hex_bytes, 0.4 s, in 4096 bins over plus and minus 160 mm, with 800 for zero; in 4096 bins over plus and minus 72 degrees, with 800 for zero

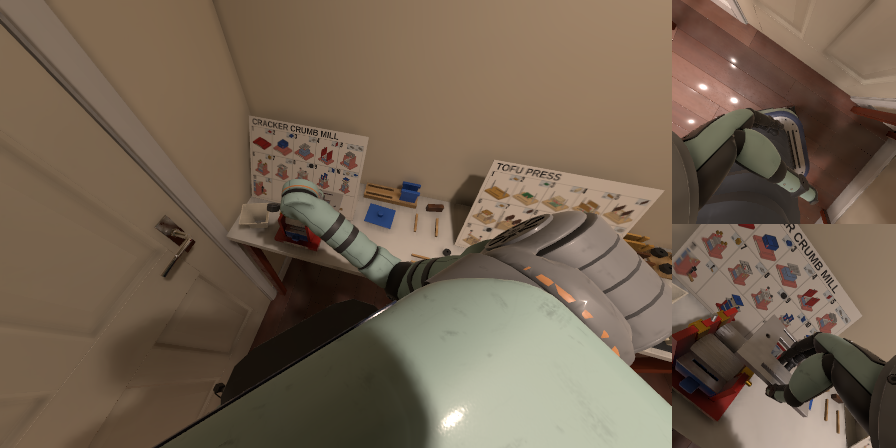R -60 544 390, 1 100 -1, 27 0 96, 28, tips 12 20 104, 18 60 105, 4 61 105. L -260 944 -20, 34 51 79, 25 -86 44, 81, tips 13 10 103, 18 -89 104, 3 -90 105. Base. Head -29 57. Camera 1562, 0 84 54, 100 0 0

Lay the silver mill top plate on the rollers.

B4375485A7F97FA80DD728128017FF8008008008008008008057FC7FE800800800000800800800800800800800800800800800800800800
